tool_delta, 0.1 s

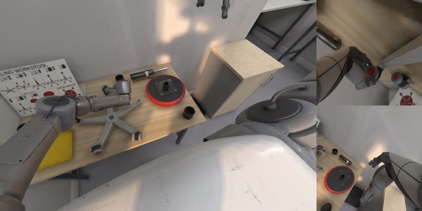R 188 163 513, 0 100 0, -42 0 91, 104, tips 9 -10 133, 26 112 135, 7 113 135, -11 43 72. L -354 654 549, -94 27 20, -33 -71 -62, 41, tips 14 -20 134, 25 -77 135, 5 -77 135, -11 -47 60. Base. Head -25 57. Camera 1412, 0 84 54, 100 0 0

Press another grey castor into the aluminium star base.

R500500500t500500500i500500500r499500500 L498501499500500500485t507446476i497530489m500527488r500501500 B500500500
